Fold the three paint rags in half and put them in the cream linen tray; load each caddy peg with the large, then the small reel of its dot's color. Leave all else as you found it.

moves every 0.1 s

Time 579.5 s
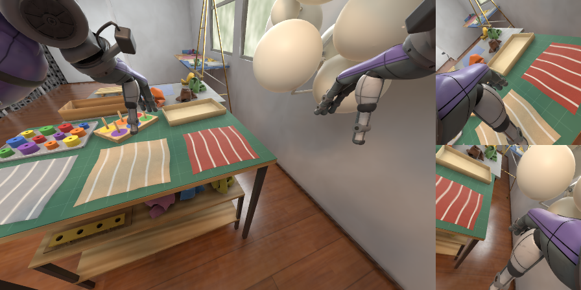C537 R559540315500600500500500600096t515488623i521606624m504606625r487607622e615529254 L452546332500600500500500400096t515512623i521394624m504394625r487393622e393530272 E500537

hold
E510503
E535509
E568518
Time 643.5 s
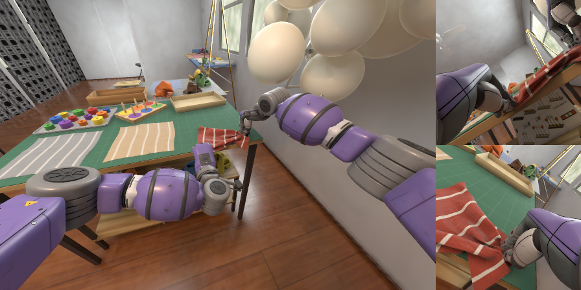C537 R526590383493599509472489595000t512541622i522549625m505553625r487547621e572550290 L484596355478562576517579441000t512453624i521449626m501449627r487453622e428565288 E500537

R499501504503501501500
R499501504503501501500
R499501504503500501500
hold
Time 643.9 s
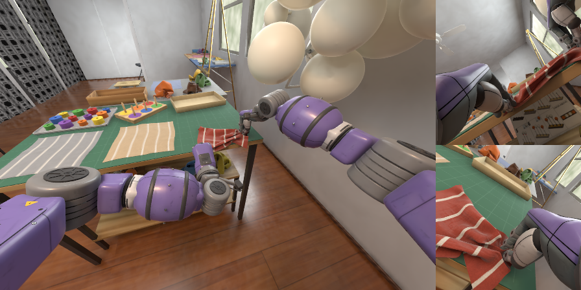C537 R526590385492599513472485595000t512541622i522549625m505553625r487547621e573551290 L484596355478562576517579441000t512453624i521449626m501449627r487453622e428565288 E500537

R500501501501500500500
hold
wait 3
Rt506527487i497482491m500492496r500503501
Rt504509496i499502499m500504499r500508500
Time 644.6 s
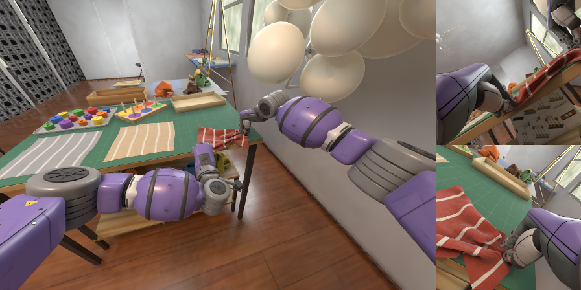C537 R526590385492599514472484595000t512541622i522549625m504553625r487547622e573551290 L484596355478562576517579441000t512453624i521449626m501449627r487453622e428565288 E500537

Rt503486502i500519502m500512500r499525502
Rt503478502i499519500m500517500r499524500
Rt503475503i499523499m500516501r501517500
Rt500487501m500511501r501507499
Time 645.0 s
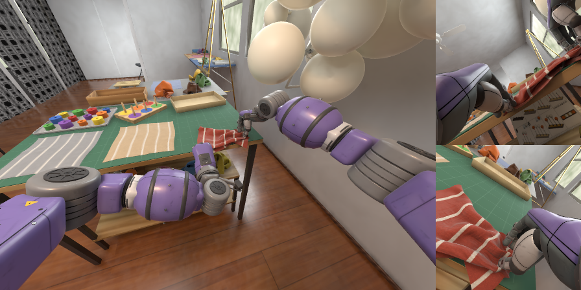C537 R526591385492599514473484595025t515526624i521566626m504567625r486570623e573551290 L484596355478562576517579441000t512453624i521449626m501449627r487453622e428565288 E500537

Rt500496500i500506499r501503499
Rt500498500i500500501
Ri500498501
hold
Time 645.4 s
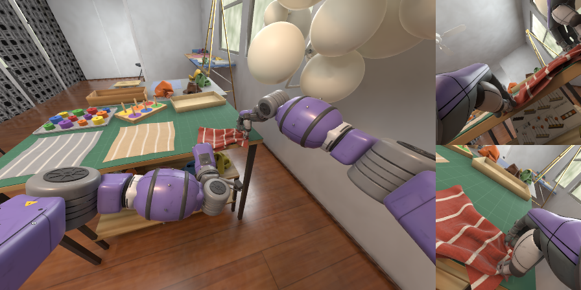C537 R526590385492599514473484595040t515520624i521574626m504574625r488575621e573551290 L484596355478562576517579441000t512452624i521449626m501449627r487453622e428565288 E500537

Rt500498500
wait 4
Rt500498501
hold
hold
hold
R500495500500499499500
R500488500t500497500
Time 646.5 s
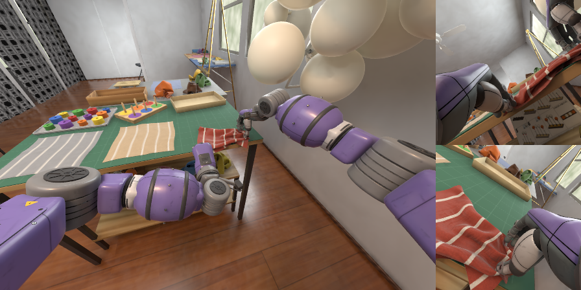C537 R526589385493599514472485595041t515518625i521574626m504574625r488575621e572551290 L484596355478562576517579441000t512452624i521449626m501449627r487453622e428565288 E500537

R500480500502498498500t500499500
R501477500502497498500t500501500
R501480498502497499500
R502485495504496500500
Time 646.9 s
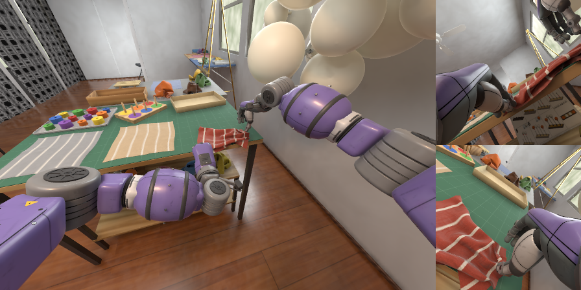C537 R526580385494598517467482593041t515519625i521574626m504574625r488575621e574547290 L484596355478562576517579441000t512452624i521449626m501449627r487453622e428565288 E500537

R504491488506496502500
R507494480509496504500
R509496474511496505500
R509498471512496505500
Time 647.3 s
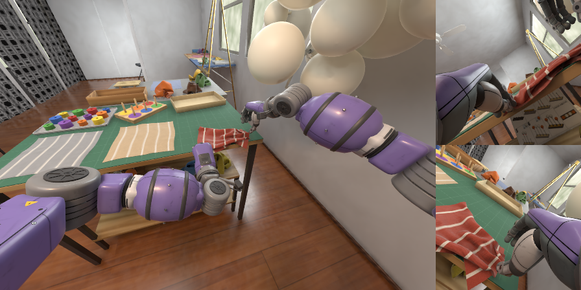C537 R528577377489595529464469588040t515519625i521574626m504574625r488575621e587550283 L484596355478562576517579441000t512452624i521449626m501449627r487453622e428565288 E500537

R508499474512497506500
R507501478511498506500
R506503480511498505500
R504505483510498505500
